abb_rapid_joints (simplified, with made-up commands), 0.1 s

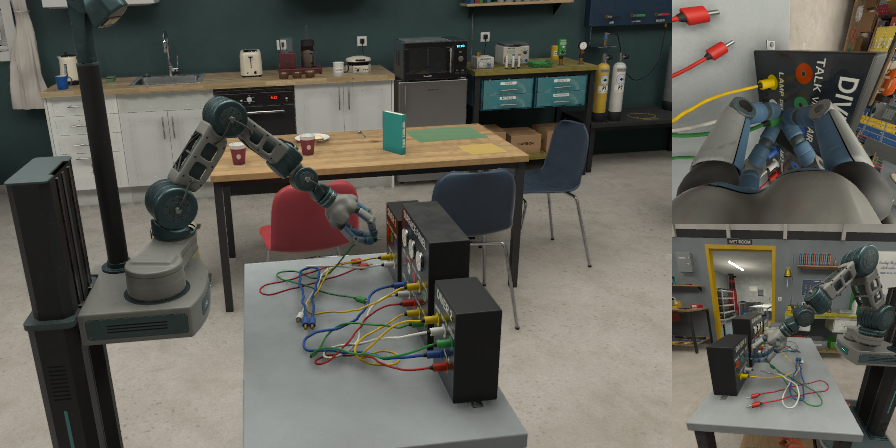R joints -79 56 31 110 16 -5 62, 634 291 148, 73 1 -69, 50 -70 52, 8, tips 0 -19 158, 10 0 153, 0 9 154, -22 0 158. Torso joints 589. Base. Camera 348 -1524 862, 9 93 -35, 99 -11 -3
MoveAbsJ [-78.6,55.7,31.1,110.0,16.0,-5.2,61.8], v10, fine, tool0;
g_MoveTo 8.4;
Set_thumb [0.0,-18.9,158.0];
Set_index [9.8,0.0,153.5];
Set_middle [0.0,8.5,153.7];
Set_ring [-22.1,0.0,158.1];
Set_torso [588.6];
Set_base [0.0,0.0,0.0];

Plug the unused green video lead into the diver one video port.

MoveAbsJ [-77.9,55.3,32.7,108.7,16.2,-7.2,61.9], v80, fine, tool0;
g_MoveTo 0.0;
Set_thumb [0.0,0.6,148.1];
Set_index [-6.3,0.0,143.4];
Set_middle [0.0,-7.5,143.5];
Set_ring [6.5,0.0,142.7];
